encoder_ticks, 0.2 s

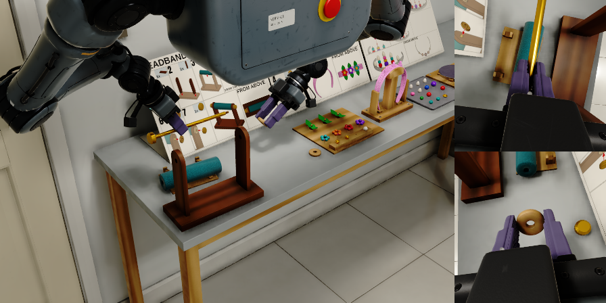R joints 18 44 -32 59 -75 19 -17, 385 -295 117, 2 80 -60, 100 -2 0, 34. L joints 40 25 -68 92 -60 -24 40, 397 -27 181, -1 -50 -87, -100 2 0, 9. Torso joints 619. Base. Camera -713 546 909, 70 -45 -55, -56 -83 -3
2248,2550,1683,2715,1200,2259,1855,34,2500,2331,1278,3092,1361,1778,2501,9,619,0,0,2048

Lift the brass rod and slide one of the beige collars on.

2323,2530,1562,2610,1167,2470,1789,1,2501,2332,1280,3097,1355,1778,2508,0,619,0,0,2048
